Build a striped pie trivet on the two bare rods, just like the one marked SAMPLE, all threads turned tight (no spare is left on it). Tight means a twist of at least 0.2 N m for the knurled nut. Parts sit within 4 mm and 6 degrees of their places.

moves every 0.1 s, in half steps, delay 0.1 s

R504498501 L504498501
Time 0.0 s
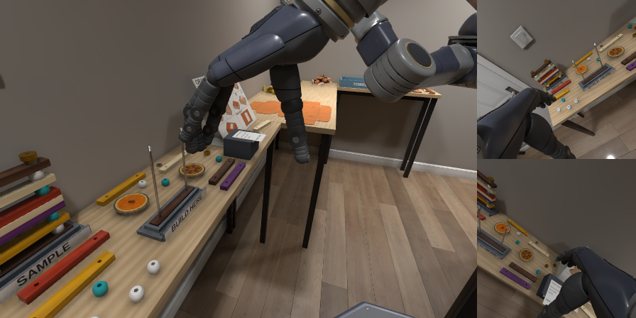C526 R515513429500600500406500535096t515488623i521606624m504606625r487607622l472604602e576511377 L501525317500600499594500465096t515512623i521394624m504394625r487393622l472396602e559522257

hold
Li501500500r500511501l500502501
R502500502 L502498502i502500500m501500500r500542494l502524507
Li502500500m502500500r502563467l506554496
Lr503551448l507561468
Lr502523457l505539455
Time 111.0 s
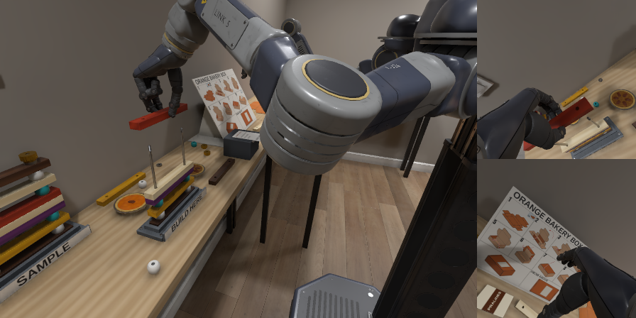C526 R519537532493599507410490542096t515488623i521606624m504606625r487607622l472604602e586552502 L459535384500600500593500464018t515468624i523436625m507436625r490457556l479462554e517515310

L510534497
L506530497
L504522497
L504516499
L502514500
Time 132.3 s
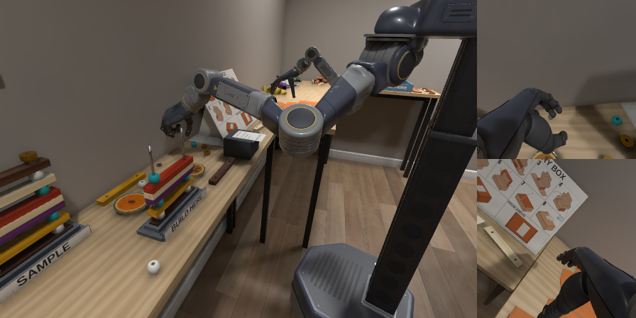C526 R560564583495600503404494527096t515488623i521606624m504606625r487607622l472604602e636566544 L450574455501593538600500499033t515477624i524429625m506429625r490460566l478461560e531544382

L518540594506490501500e487522559
L520538590506490501500e489518558
L516536580506492501500
L513526557
L507514533502498500500
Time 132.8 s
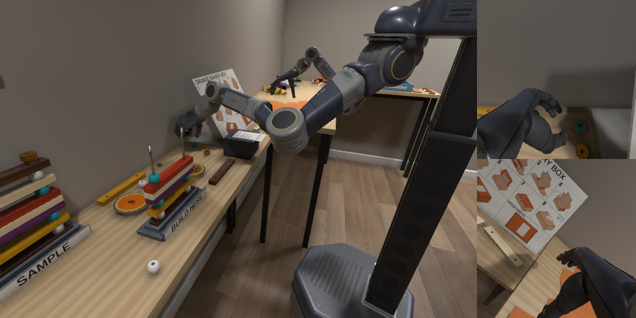C526 R560564584495600503404494527096t515488623i521606624m504606625r487607622l472604602e636566544 L454585480497590543600500507033t515477624i524429625m506429625r490460566l478461560e529549396

L504506514
hold
L502498498
hold
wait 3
L502498498
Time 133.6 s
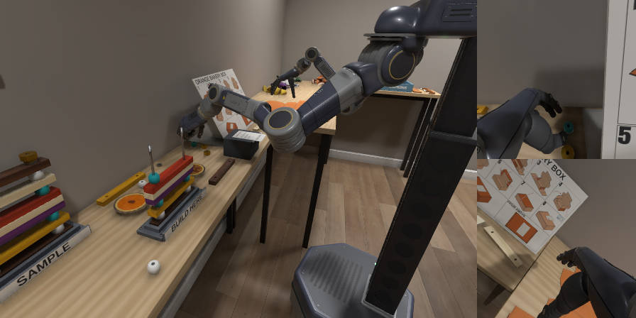C526 R560564583495600503404494527096t515488623i521606624m504606625r487607622l472604602e636566544 L454586482497590544600500507033t515477624i524429625m506429625r490460566l478461560e529549398

hold
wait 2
L501512506
L502526512
L503536518
L501536518
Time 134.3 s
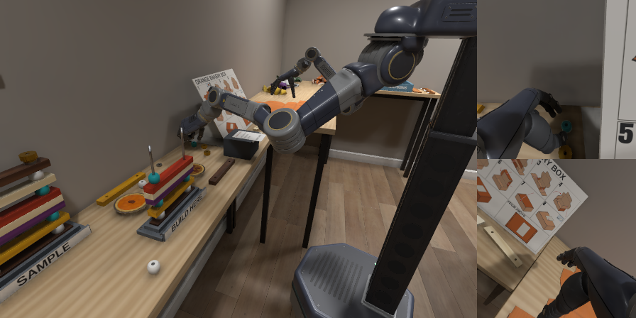C526 R560564583495600503404494527096t515488623i521606624m504606625r487607622l472604602e636566544 L454591485497590544600500507033t515477624i524429625m506429625r490460566l478461560e529551400

L500528514
L501516508
L502506502
hold
hold
